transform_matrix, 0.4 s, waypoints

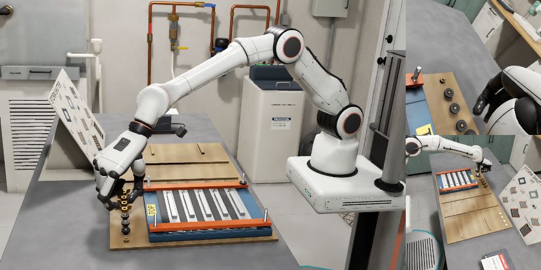R 774 255 44, 0 0 -100, 77 64 0, 15, tips 24 41 155, 25 92 157, 9 62 105, -14 57 94, -30 56 85. Base. Camera 796 1361 645, -19 -92 -34, -98 18 5
matrix: -0.641 0.768 -0.003 0.774 0.768 0.641 0.000 0.255 0.002 -0.002 -1.000 0.044; gripper: 0.015; thumb: 0.024 0.041 0.155; index: 0.025 0.092 0.157; middle: 0.009 0.062 0.105; ring: -0.014 0.057 0.094; little: -0.030 0.056 0.085
base: 0.000 0.000 0.000

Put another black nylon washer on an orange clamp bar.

matrix: -0.641 0.767 -0.002 0.773 0.767 0.641 0.000 0.263 0.001 -0.002 -1.000 0.002; thumb: 0.024 0.040 0.155; index: 0.024 0.093 0.157; little: -0.030 0.056 0.084
